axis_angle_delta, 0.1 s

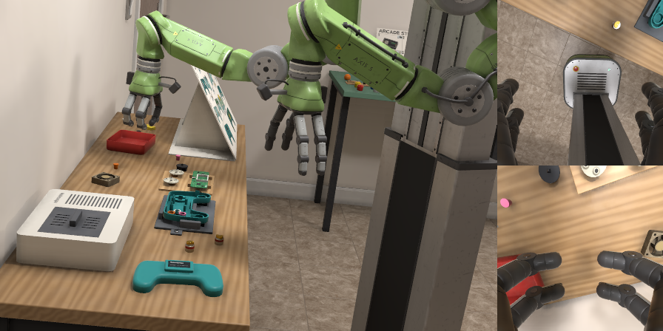R 445 -477 911, 5 -4 -100, 62 78 0, 33, tips 18 -25 131, 18 24 131, -18 24 131, -18 -24 131. L 302 99 1016, 0 0 -100, 0 -100 0, 126, tips 18 74 147, 18 -74 147, -18 -74 147, -18 74 147. Base. Camera 902 1205 1380, -40 -87 -30, -92 38 11

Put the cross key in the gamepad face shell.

right position: -1.0 0.4 -1.0; rotation: 0.02 0.02 1.00 2.5; thumb: 0.0 0.0 0.0; index: 0.0 0.0 0.0; middle: 0.0 0.0 0.0; ring: 0.0 0.0 0.0
left position: 0.0 0.0 0.0; rotation: -0.95 0.28 -0.12 0.1
base: 0.0 0.0 0.0
